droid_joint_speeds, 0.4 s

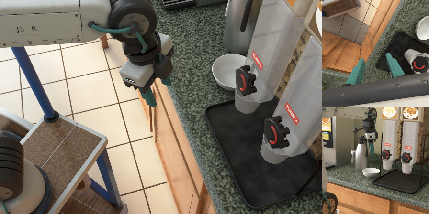R joints -42 -14 112 0 71 46, 545 243 1212, 16 13 -98, 6 99 14, 50. Camera 762 -145 1773, -28 51 -81, 88 47 -1

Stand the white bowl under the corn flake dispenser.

[-0.32, 0.34, -0.03, -0.01, -0.46, 0.64, 0.60]
